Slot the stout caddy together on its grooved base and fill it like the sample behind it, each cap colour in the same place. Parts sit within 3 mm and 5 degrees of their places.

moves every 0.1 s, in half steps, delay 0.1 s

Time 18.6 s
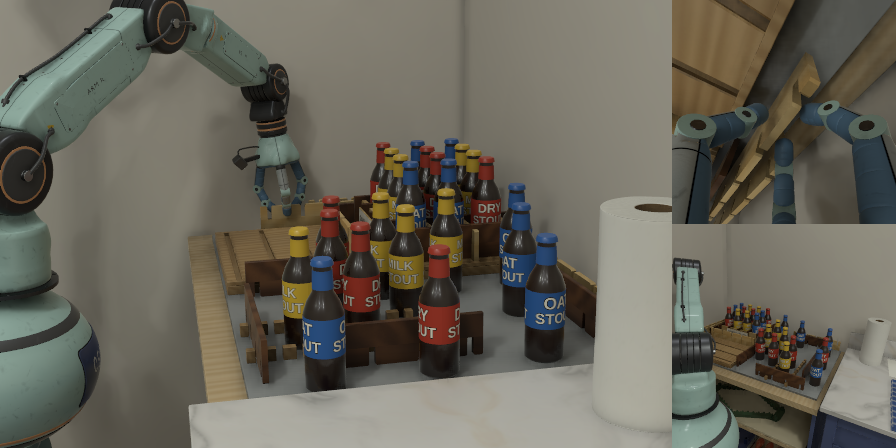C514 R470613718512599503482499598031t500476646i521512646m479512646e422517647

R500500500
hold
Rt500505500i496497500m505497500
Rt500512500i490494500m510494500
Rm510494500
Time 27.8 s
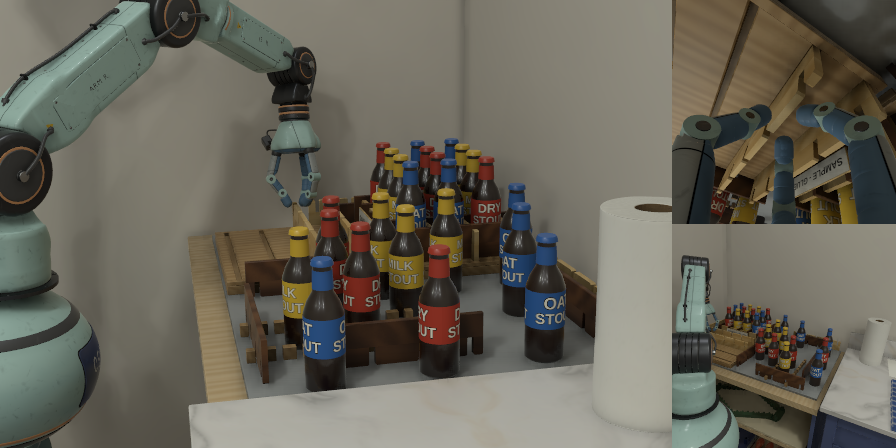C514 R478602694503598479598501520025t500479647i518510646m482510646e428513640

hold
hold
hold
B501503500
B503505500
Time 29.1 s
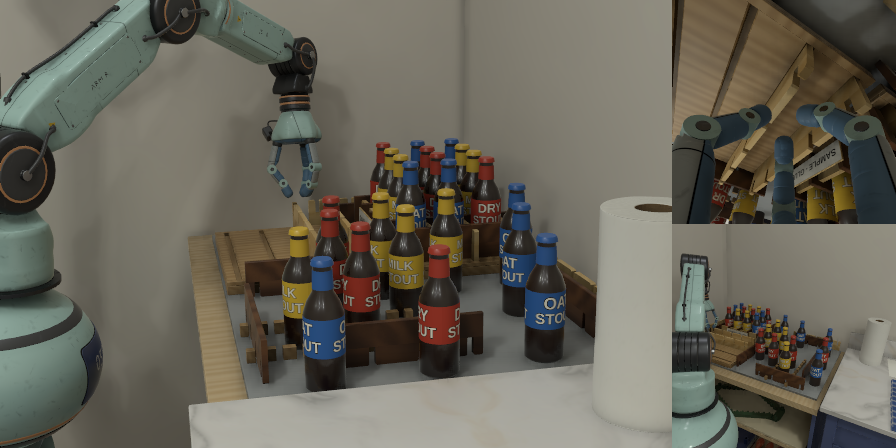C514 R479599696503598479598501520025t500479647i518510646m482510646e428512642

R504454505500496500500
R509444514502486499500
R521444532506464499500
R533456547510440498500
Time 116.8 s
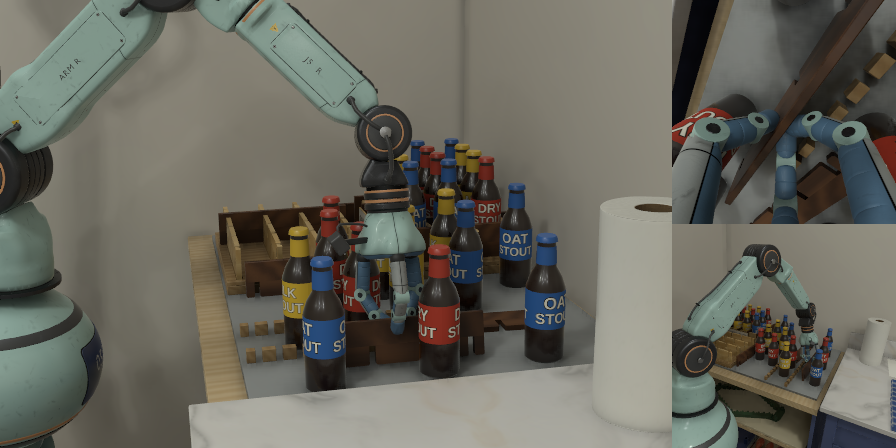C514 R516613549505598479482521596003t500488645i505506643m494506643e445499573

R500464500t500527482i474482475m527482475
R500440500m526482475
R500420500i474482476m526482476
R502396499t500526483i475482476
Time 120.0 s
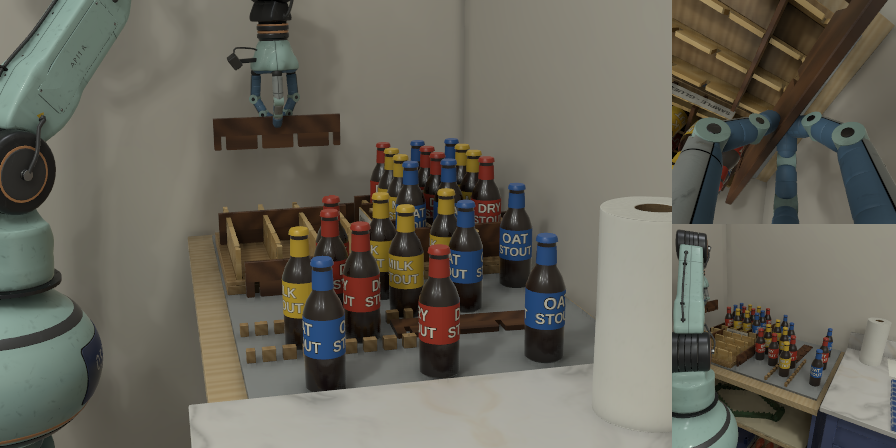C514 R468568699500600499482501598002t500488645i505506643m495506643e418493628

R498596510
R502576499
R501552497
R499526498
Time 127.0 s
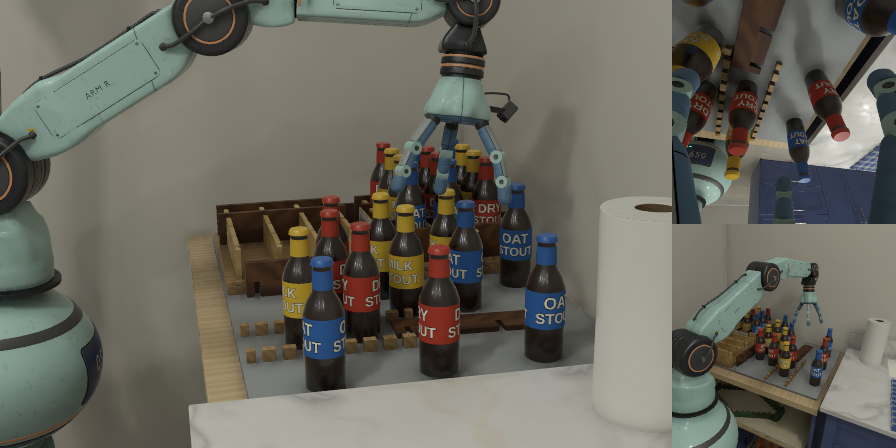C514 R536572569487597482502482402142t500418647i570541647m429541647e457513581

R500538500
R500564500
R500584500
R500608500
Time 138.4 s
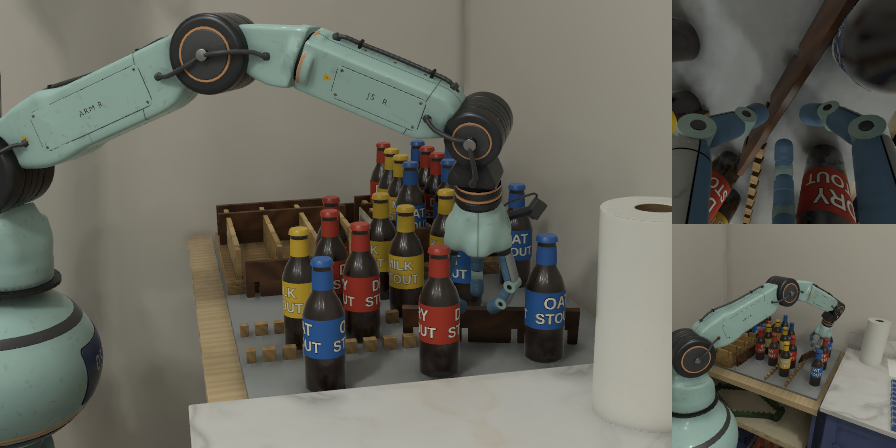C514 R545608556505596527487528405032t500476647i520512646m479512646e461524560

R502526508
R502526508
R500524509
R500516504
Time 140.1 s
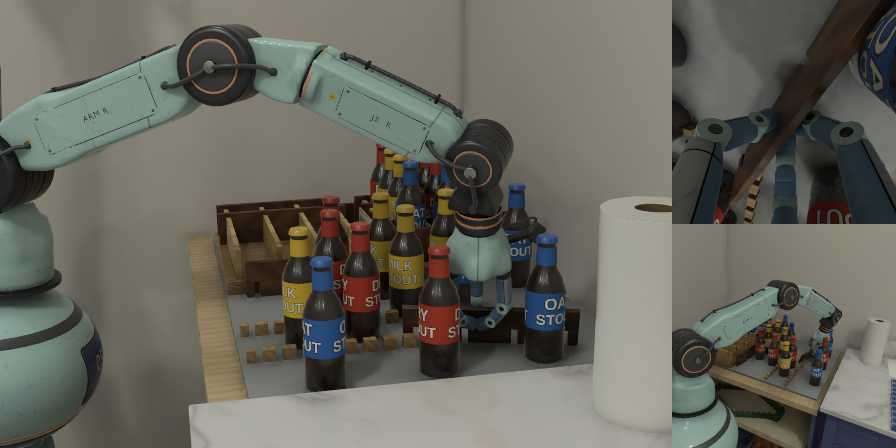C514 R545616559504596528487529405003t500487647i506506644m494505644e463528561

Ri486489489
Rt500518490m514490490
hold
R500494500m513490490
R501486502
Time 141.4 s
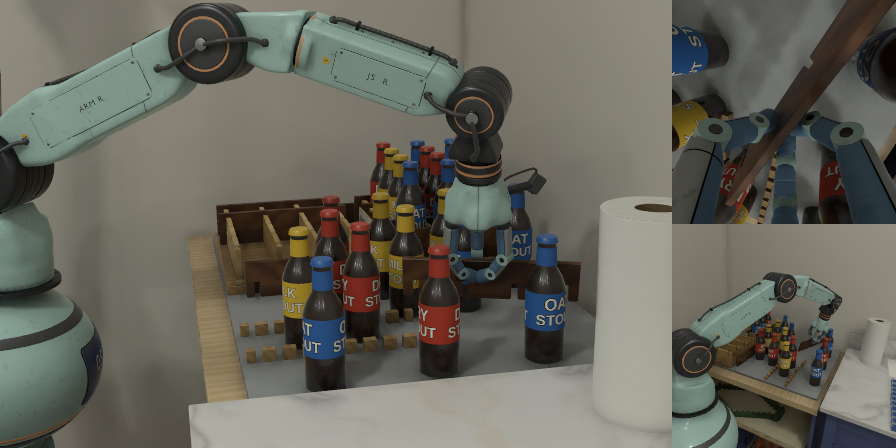C514 R545599562504596528487529405003t500487646i505506644m494505643e460520563

hold
R500500500
hold
R500490500
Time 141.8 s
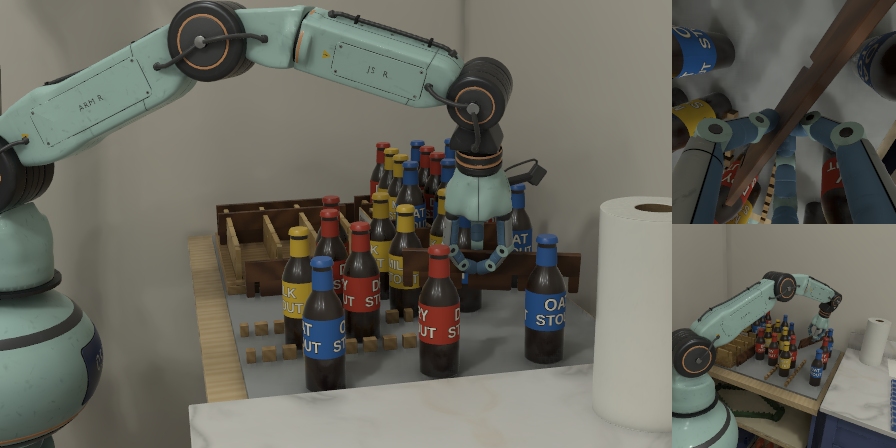C514 R545597563504596528487529405003t500487646i505506644m494505643e460520564

R500476500
R498456501
R495436504
R485420520499498498500
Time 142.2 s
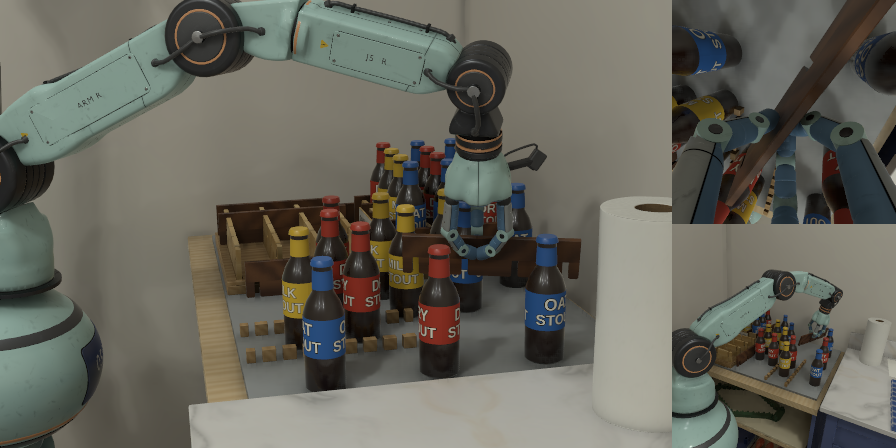C514 R545590563504596528487529405003t500487646i505506644m494505643e459519564

R469410543497496499500
R453414566496494500500i488489491m514490489
R442432584496494500500
R434454595494492501500
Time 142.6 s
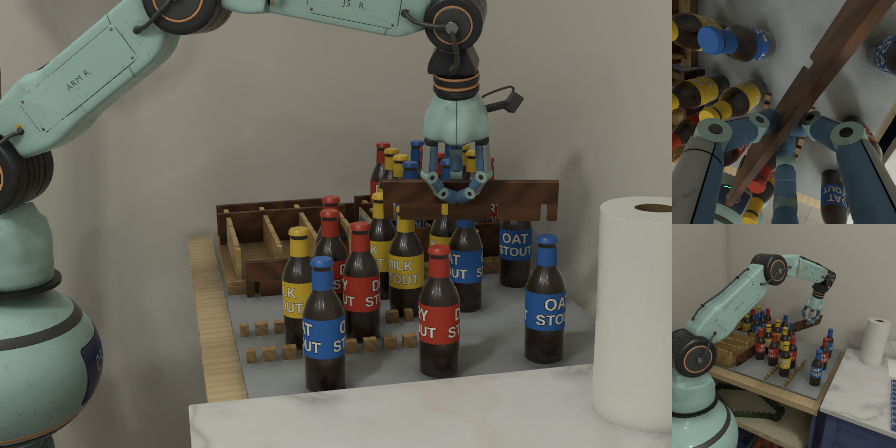C514 R538572573504596526490527404003t500487646i506505644m494505643e451506569

R429470599493492499500
R429482599493490499500
R429488599493490499500
R428492602494490501500
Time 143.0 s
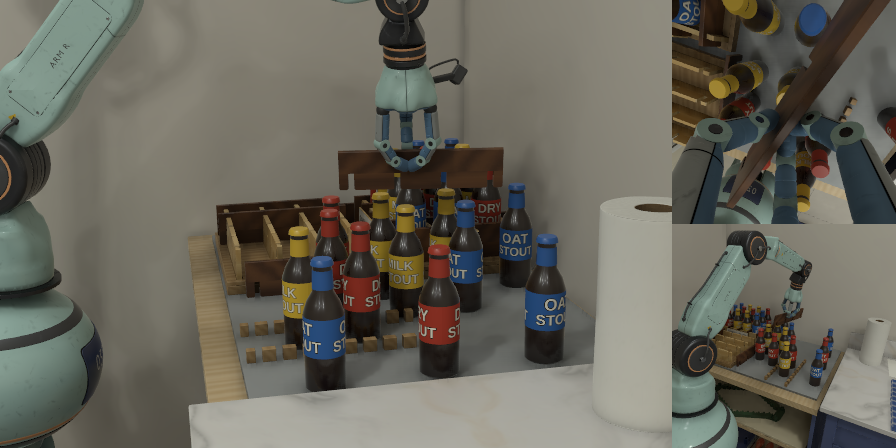C514 R522567595504598521497521402003t500487646i506505644m494505643e436490580

R428494602492488502500
R428494602491488500500
R428492602493490499500
R427492600494490501500
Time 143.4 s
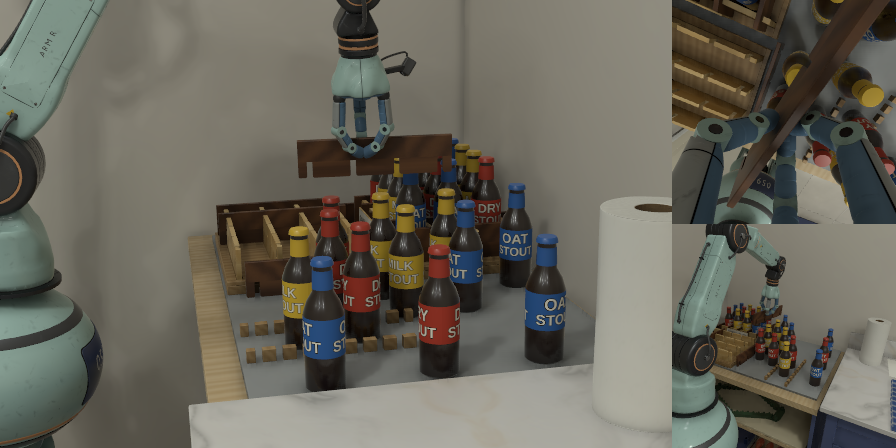C514 R506565617503599515505515401003t500487646i506505644m494505643e423482589

R429492599492488502500
R428496602492488502500
R428500602494490501500
R430508601494490501500
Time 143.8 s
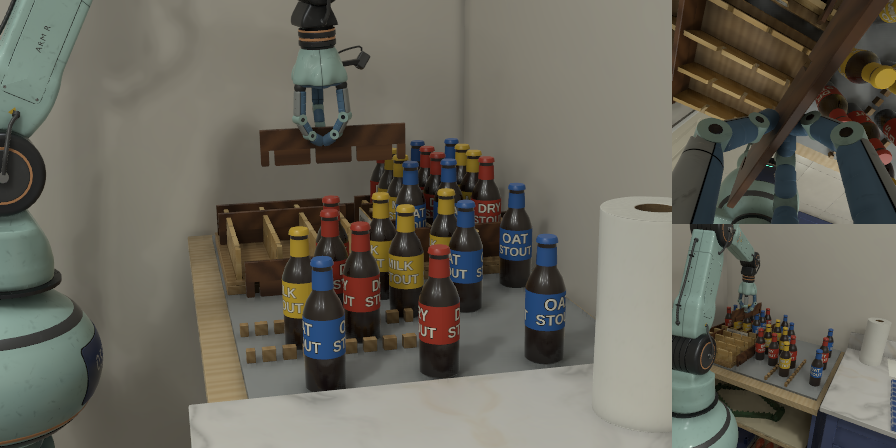C514 R490564638502600509513509401003t500487646i506505644m495505643e414478595

R429520599494492501500i488489491m513490490
R437540591496492502500
R446562578496492502500
R458580557
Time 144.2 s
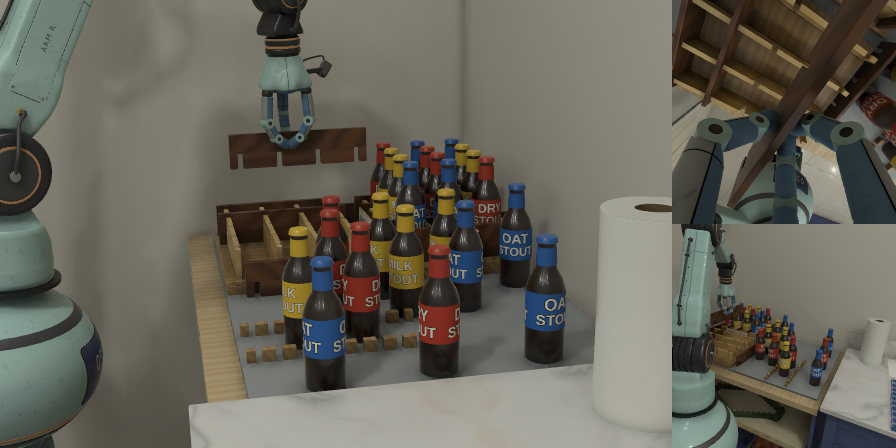C514 R475571659502600504520504402003t500487646i506505644m494505643e411478602

R476586533500498500500
R489578514i486490489
R497558504
R500534500
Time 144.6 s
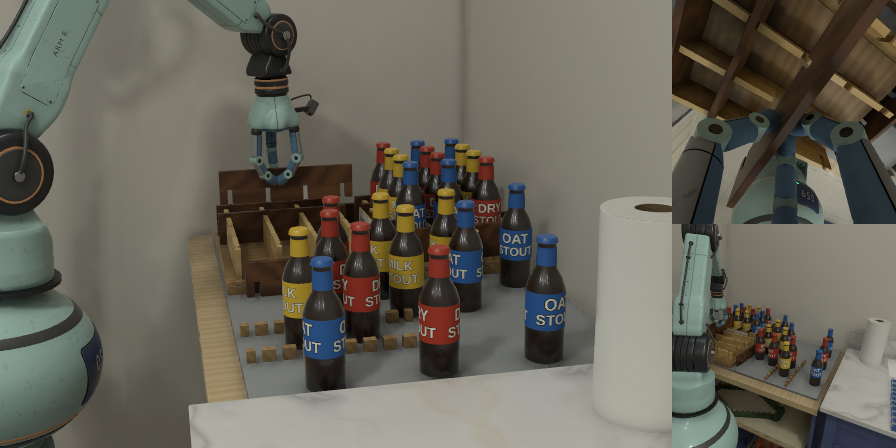C514 R470588665501600503521503402003t500487646i506505644m494505643e415482610

R500514500
R500502500
hold
Ri486489489
R500508500
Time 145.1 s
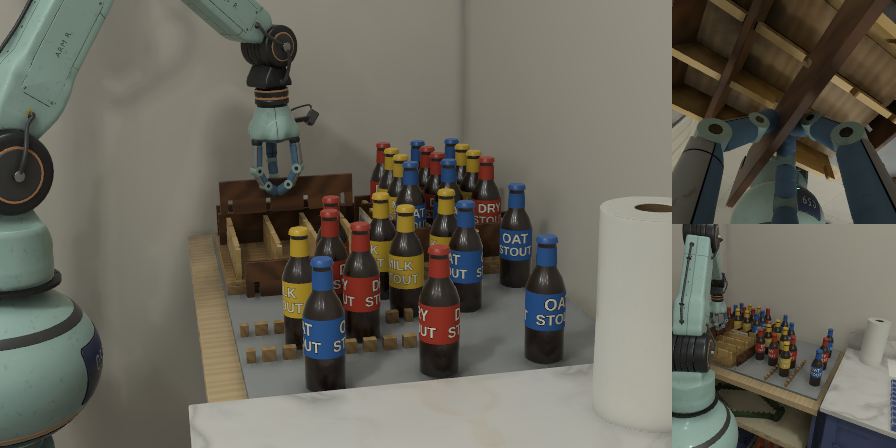C514 R470591665501600504521503402003t500487646i506505644m494505643e416483611

R499520498502502499500
R497528499
R497526499
R499526498
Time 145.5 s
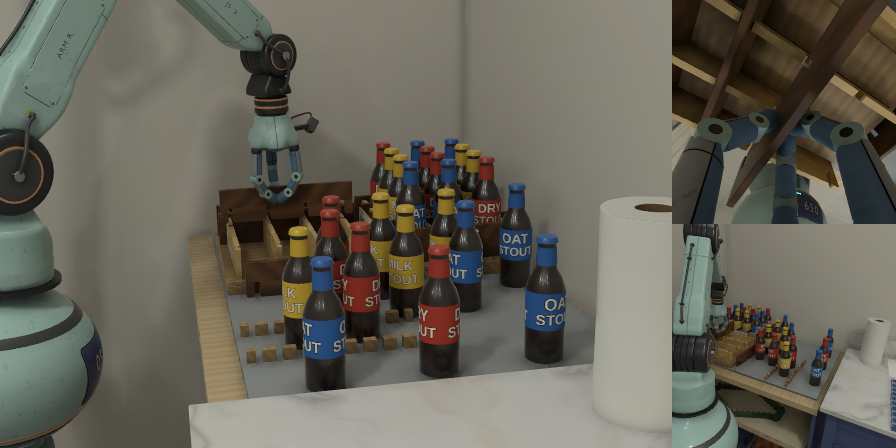C514 R470596665502600504520504402003t500487646i506505644m494505643e417484612

R502528499
R500528500
R500524500
R500520500
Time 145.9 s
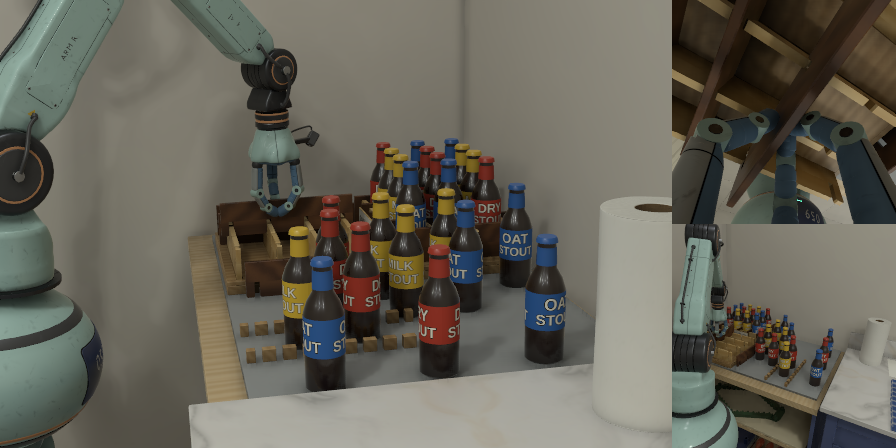C514 R470602665502600504520504402003t500487646i506505644m494505643e419486614

R500516500
R500512500
hold
hold
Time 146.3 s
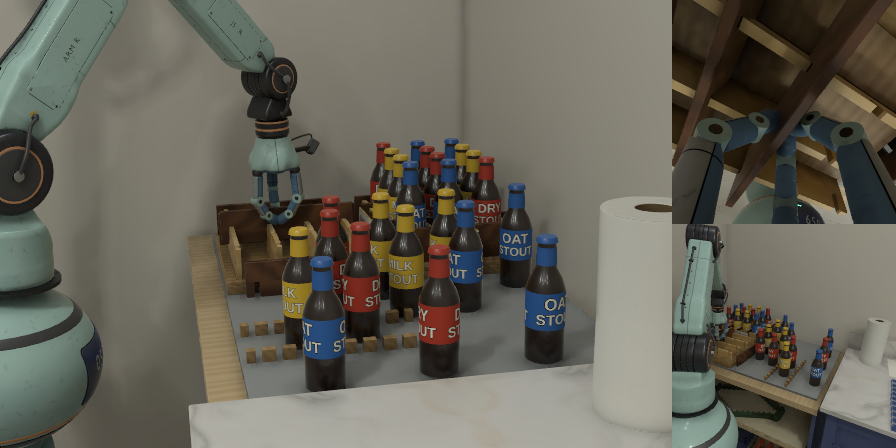C514 R470605665502600504520504402003t500487646i506506644m494505643e421487615

hold
Rt500514493i489492492m510492493
Rt500505498i496497498m504497498
Rt500499500i501500500m499501500
Rt500497500i503502500m497502500
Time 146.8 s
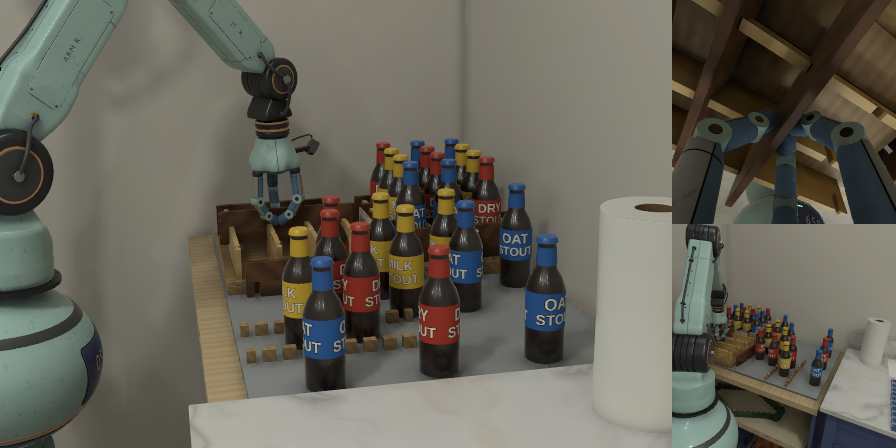C514 R470605665502600504520504402004t500486647i506506644m494506644e421487615

Rt500496500i504502500m497502500
Rt500497499
hold
Rm499500500
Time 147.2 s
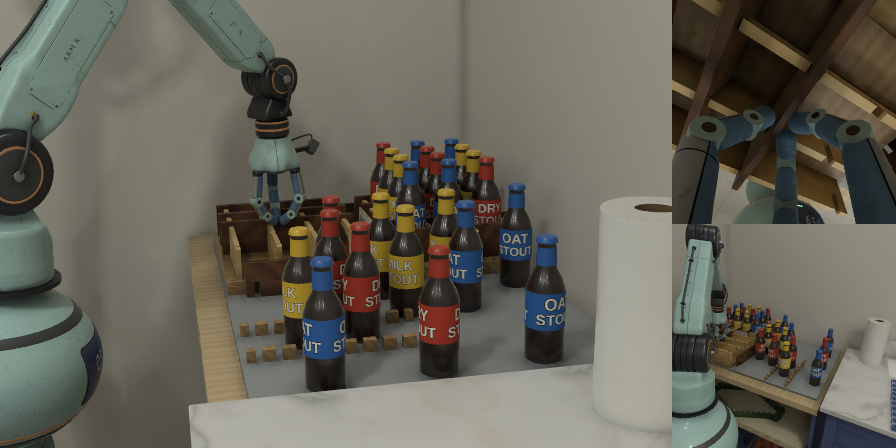C514 R470605665502600504520504402012t500482647i510508644m491508644e421487615

hold
hold
R500486500
R499470498499498498500
R499456489499490498500i502500500m498501501
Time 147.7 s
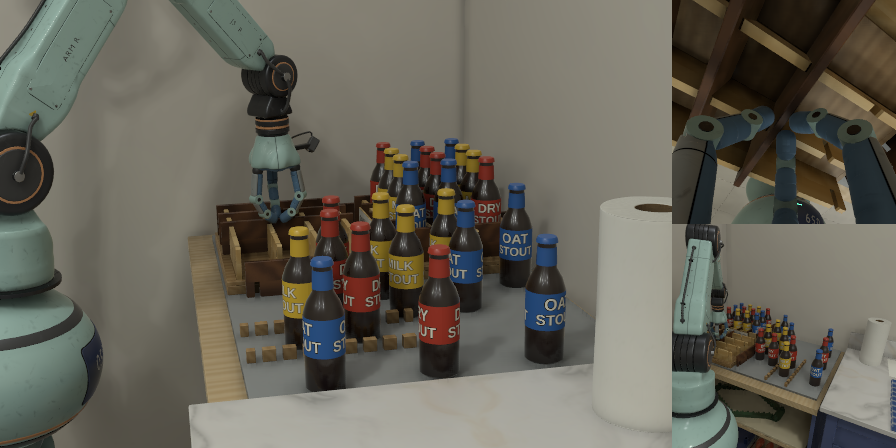C514 R470603665502600504520504402013t500482646i510508644m491508644e420487615

R501452479500478500500i504501501m496501502
R504464465498454501500i505501502m495501502
R504480456497432499500i504501502m495501502
R505492458498422496500
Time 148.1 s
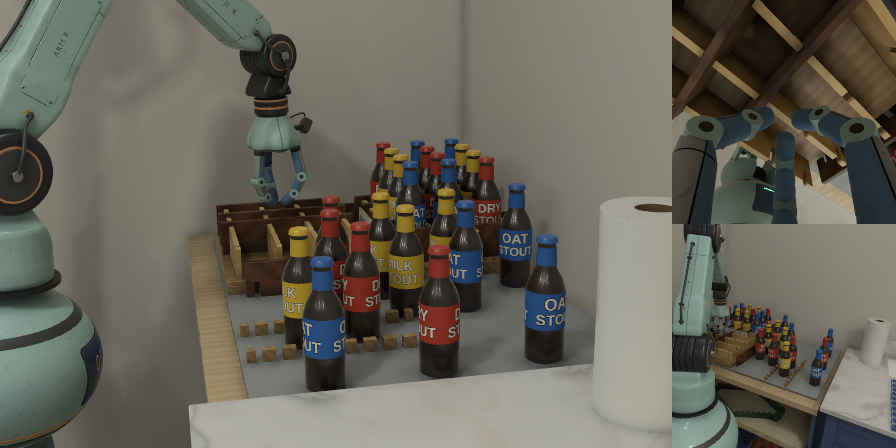C514 R470594659502600504544503410017t500482646i514509645m487508645e417483610

R504498461497420499500i502501501
R501498464497422499500m498501501
R502500466497420499500
R503500468497420499500
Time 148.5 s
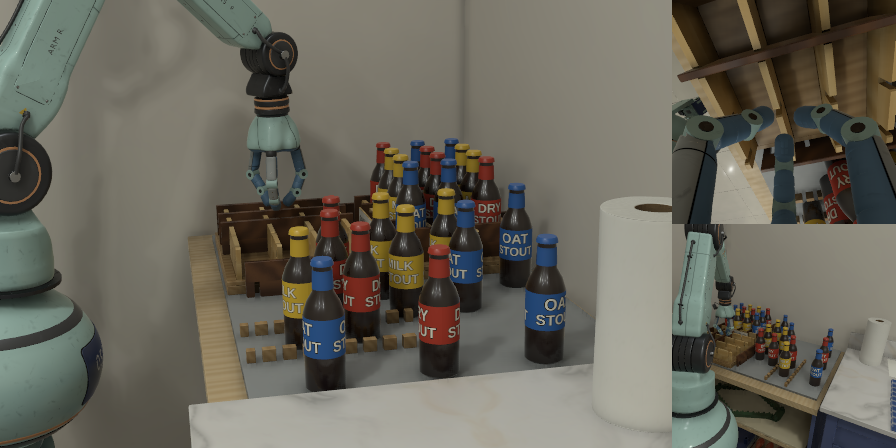C514 R471593651501600504587500450021t500482646i516510646m484509646e415481605

R503502468497420499500
R504502470499420498500
R504502470499420498500
R504502470497420499500
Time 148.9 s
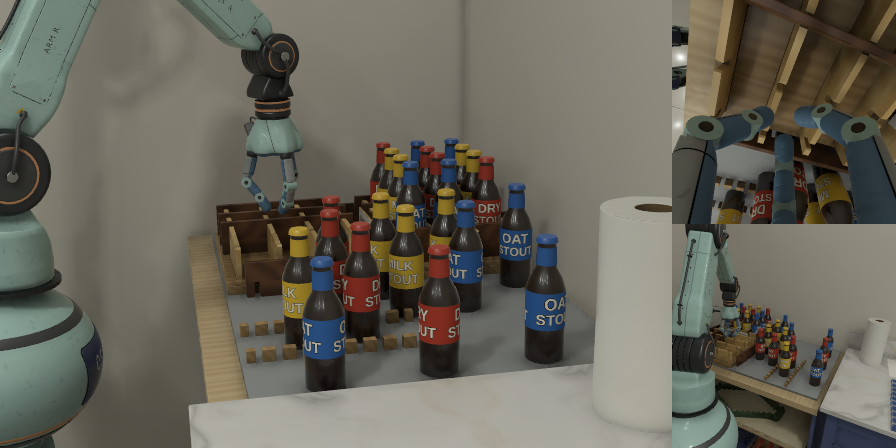C514 R472594644501600503600499509021t500482646i516510647m484510647e414480602

R502502471497420499500
R502504471497420499500
R504504470497422499500
R503504468497422499500
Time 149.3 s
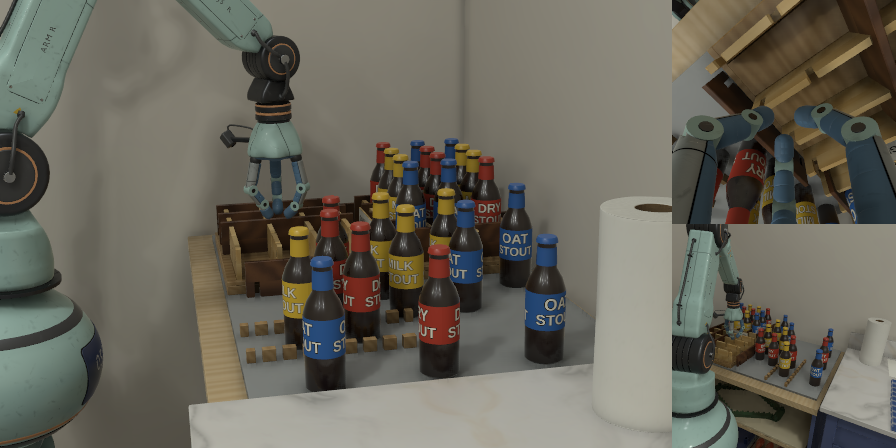C514 R472594638501600502577498564021t500482646i516510647m484510647e414479600

R502504466498420501500
R502508466498420501500
R503510463500420500500
R504514461500422500500
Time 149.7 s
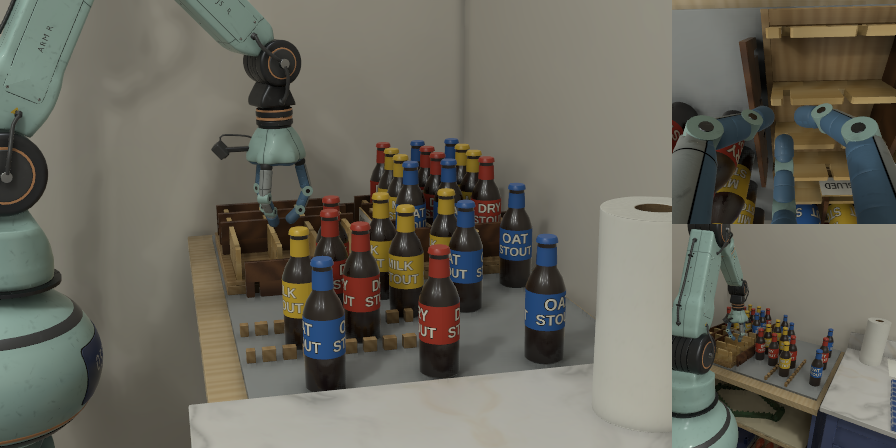C514 R473596630500600501528499596021t500482646i516510647m484510647e414478597

R504518461497430499500
R502524471497452499500
R501526484500476500500
R499518494500490500500
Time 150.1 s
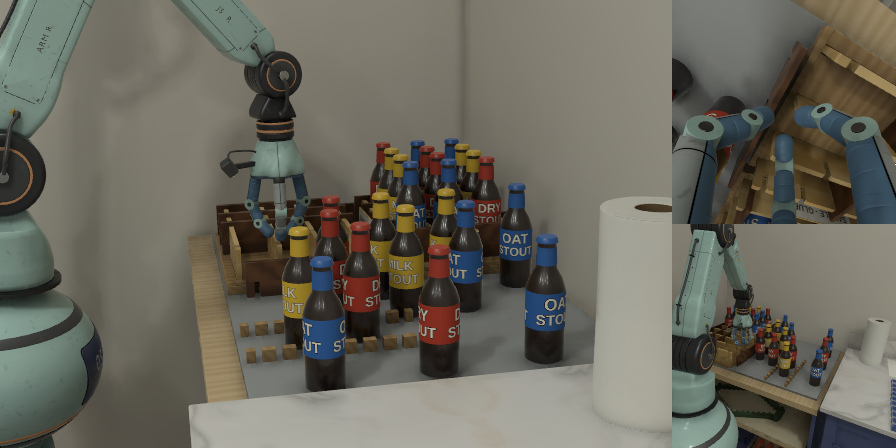C514 R474600623501600501485500599021t500482646i516510647m484510647e415478596

R499506498
hold
hold
R499516498t500494500i505502500m496502500
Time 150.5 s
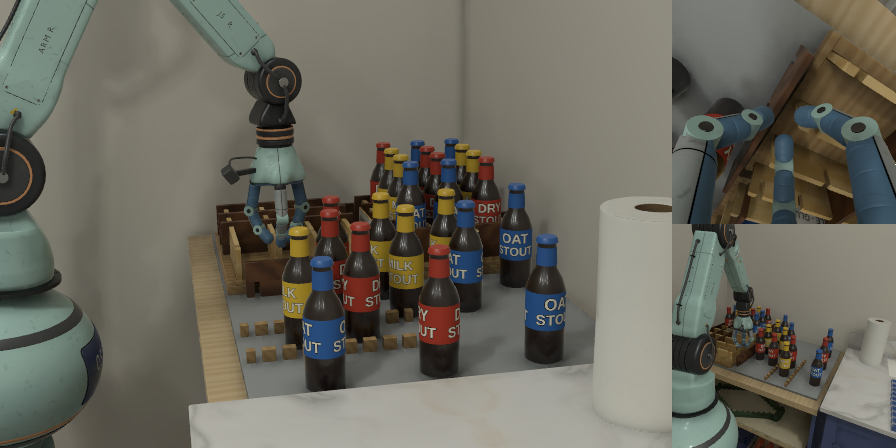C514 R474602622501600500482500598021t500482646i516510647m484510647e416479596

R499532498
R499540498i504502500m496502500
R500538500
R500532500
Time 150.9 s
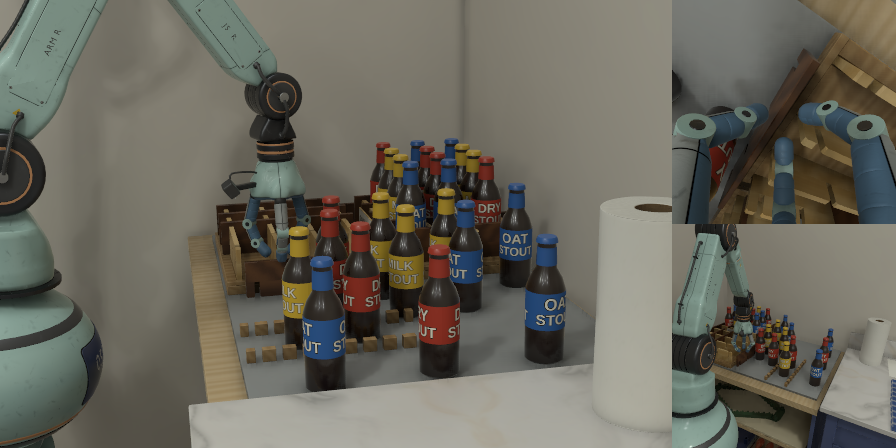C514 R474608622501600500483500598031t500476646i520512647m480512647e420481597

R500526500
R500514500
hold
hold
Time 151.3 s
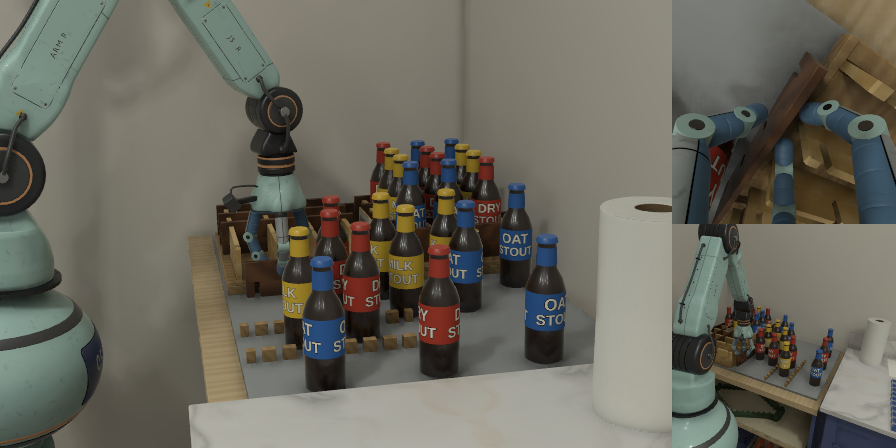C514 R474613622501600500483500598032t500476646i521512647m479512647e423483599

Rt500505501i495497500m506497500
Rt500511501i489494500m511494500
Rt500512500
Rt500505498i494497497m506496497
Rt500514493i482490489m518489489
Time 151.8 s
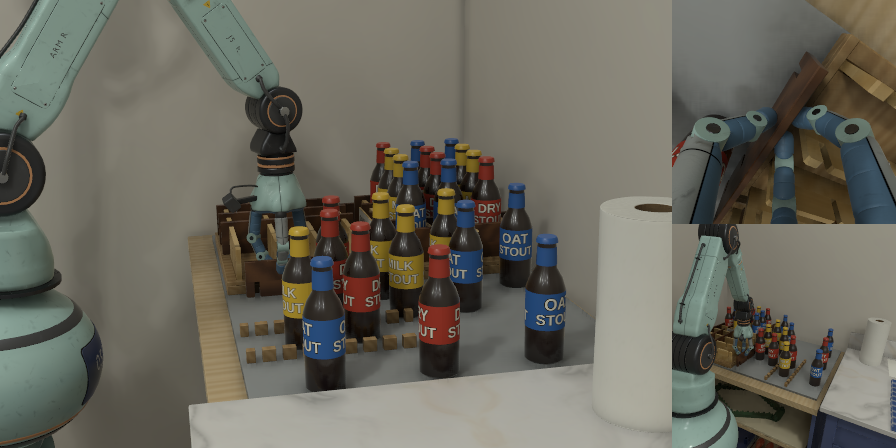C514 R474613622501600500483500598012t500485647i512507647m488508647e423483599

Rt500517490i480488486m521487485
R500496500t500522488i479486485m522486484
R500482500t500526484i476484480m523484481
R500464500t500524485m524484479
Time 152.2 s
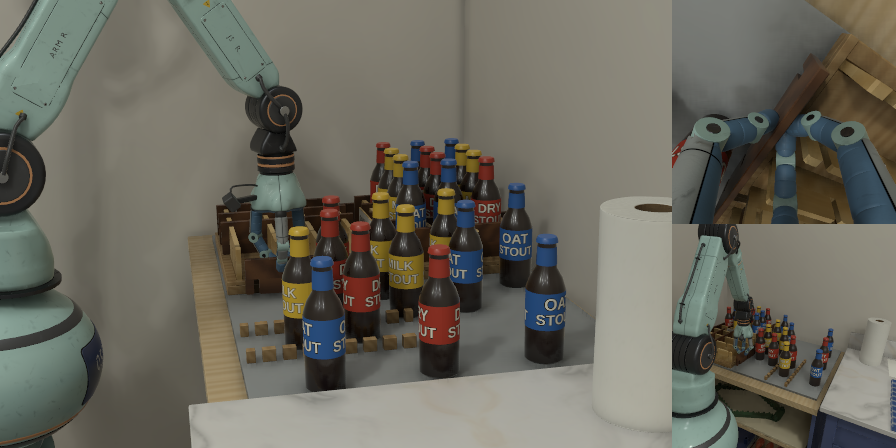C514 R474612622501600500483500598003t500487646i505506643m494505643e423483599

R497440504i478484481
R495418509t500522487i479485482m523485481
R489400525499498498500t500521487i480485483m522485482
R483394543500500496500m521485482
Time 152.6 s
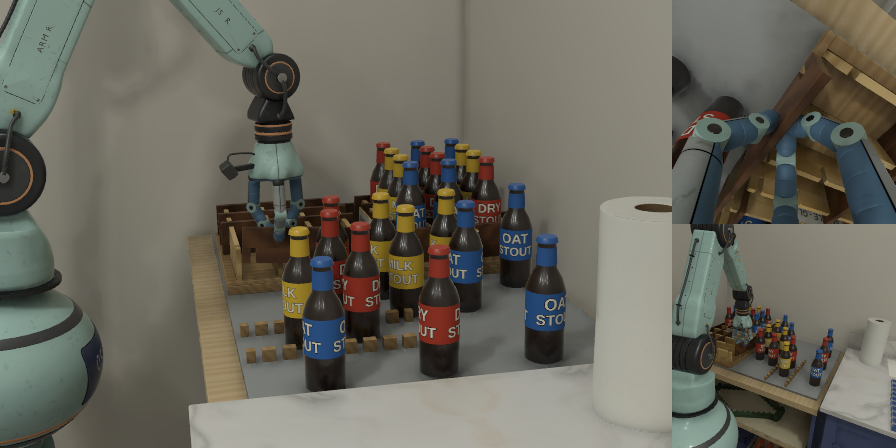C514 R473597624501600500483500598002t500488645i505506643m494506644e415478595

R470412569500500496500t500520488i481486484m521486483
R462440588501500497500
R463476590501500497500m520486483
R467508577
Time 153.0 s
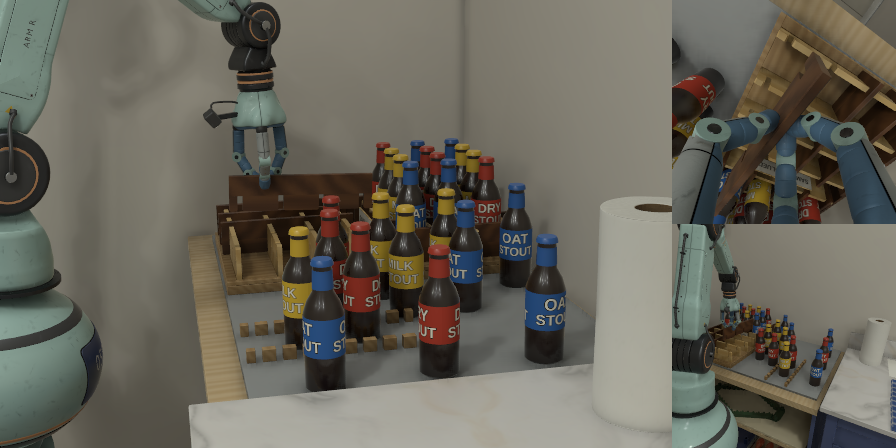C514 R466581639504600501482500598002t500488645i505506643m494506644e403474594

R481530549502500499500i481486485m520486484
R492538521
R497526504
hold
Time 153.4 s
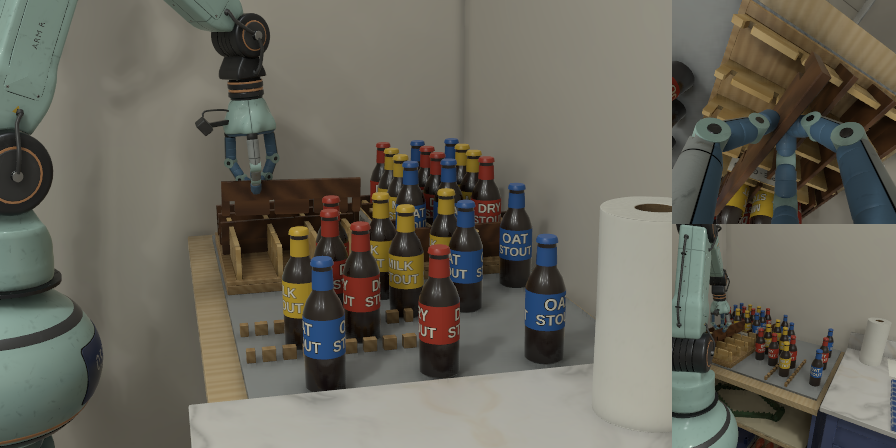C514 R462587648505600501482500598002t500488645i505506643m494506644e405475599

R500500500t500519489i482486485
hold
R500502500
R500512500499498498500m519486484
R498522501497496495500
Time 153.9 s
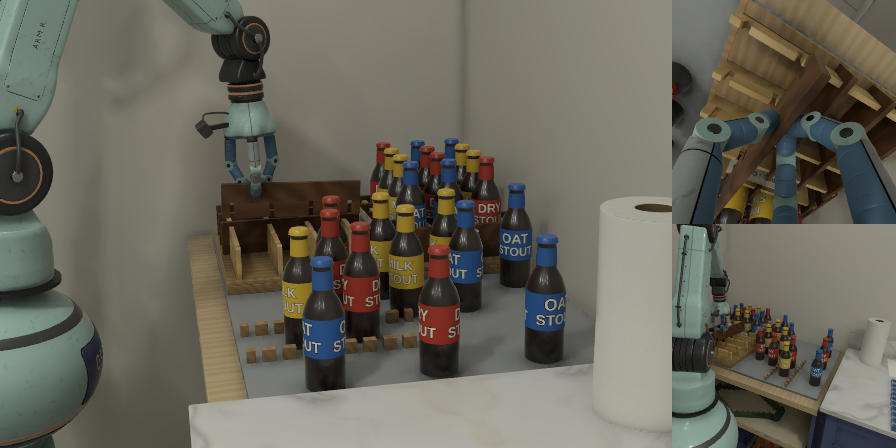C514 R462587648505600501482500598002t500487646i505506643m494506644e406476600

R498528501497496495500i482487486
R498526501497496495500
R498524501
R500524500
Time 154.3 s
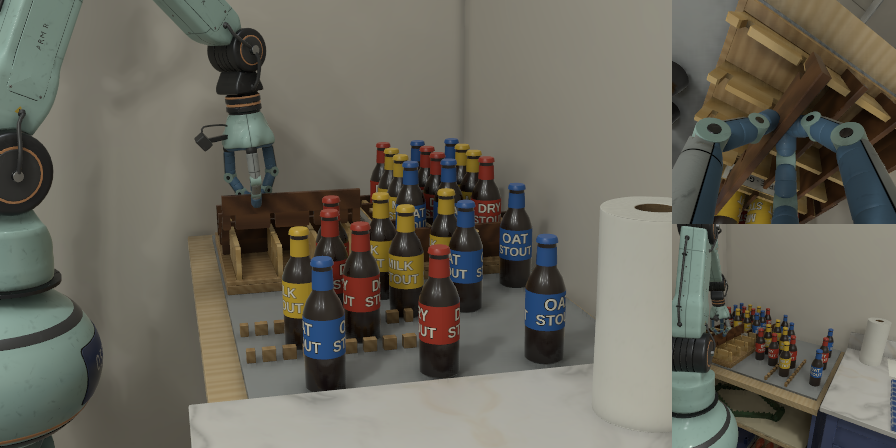C514 R462593648508600500480502598002t500487646i505506643m494506644e407477602

R502528499
R500528500m519487485
R500526500
R500524500
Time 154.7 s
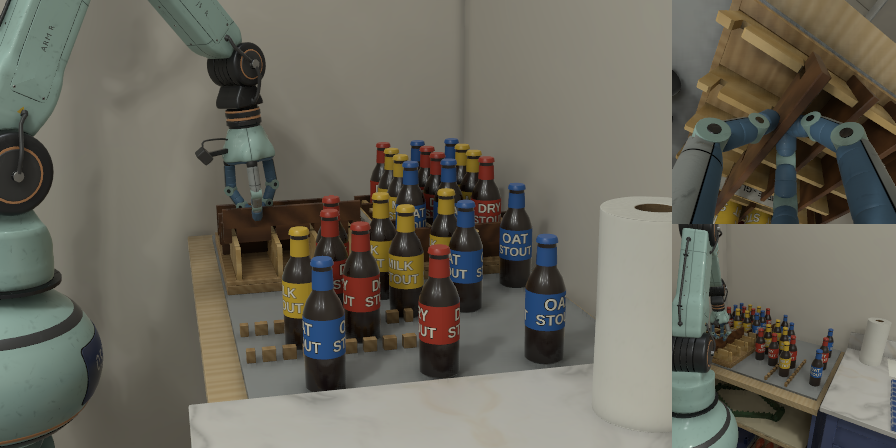C514 R462598648509600499480502598002t500487646i505506643m494506644e410478604

R500526500
R500530500
R500530500
R500526500
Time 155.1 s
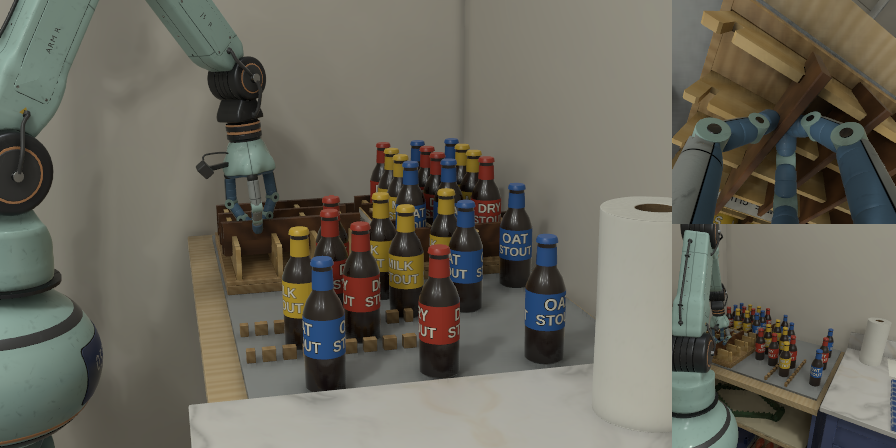C514 R462604648509600499480502598002t500487646i505506643m494506644e413480607

R500514500
hold
hold
Rt500514492i486490490m515490489
